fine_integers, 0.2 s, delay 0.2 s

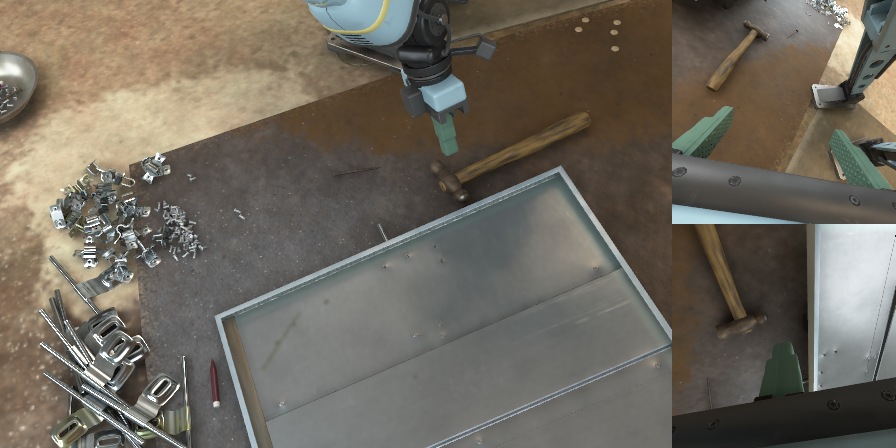R 280 -405 159, 30 -13 -94, 76 -57 32, 0. L 348 33 241, -43 -64 -64, -90 37 23, 110. Camera 622 -1174 1103, -36 48 -80, 87 48 -10
27970,-40460,15853,25561,12953,3079,0,34773,3345,24099,13700,-18374,3552,11000

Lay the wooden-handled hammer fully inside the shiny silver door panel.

27748,-38053,13466,25434,13147,2889,3771,34774,3351,24100,13701,-18373,3553,11000
